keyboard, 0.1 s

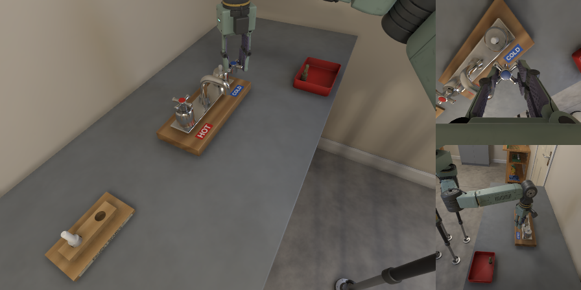R 36 349 588, 0 100 -2, 96 0 28, 37. Base. Camera 1243, -3 77 64, 100 3 0

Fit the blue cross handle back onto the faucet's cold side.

> a9 r2 w11 x11
